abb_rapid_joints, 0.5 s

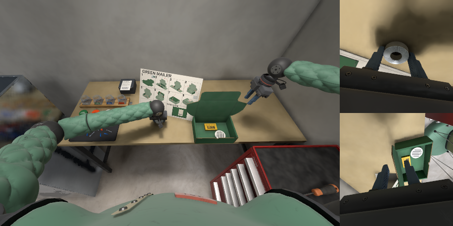R joints 80 78 -95 113 92 -71 -55, 639 -469 241, 0 21 -98, -100 2 0, 36. L joints 49 34 -81 108 39 -81 72, 667 50 20, 25 0 -97, 3 100 0, 56. Torso joints 889. Base. Head -2 52. Camera 138 -7 791, 61 -2 -79, -4 -100 0
T_ROB_R: MoveAbsJ [80.3,78.3,-94.7,113.5,92.1,-70.8,-55.3], vmax, fine, tool0;
T_ROB_R: g_MoveTo 35.9;
T_ROB_L: MoveAbsJ [48.6,34.2,-80.8,107.5,39.3,-81.2,71.9], vmax, fine, tool0;
T_ROB_L: g_MoveTo 55.7;
Set_torso [889.4];
Set_base [0.0,0.0,0.0];
Set_head [-2.0,52.0];

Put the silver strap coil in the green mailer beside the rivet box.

T_ROB_R: MoveAbsJ [80.3,78.4,-94.7,113.5,92.1,-70.7,-55.3], vmax, fine, tool0;
T_ROB_L: MoveAbsJ [52.7,33.4,-78.5,116.1,43.7,-90.7,76.1], vmax, fine, tool0;
T_ROB_L: g_MoveTo 52.7;
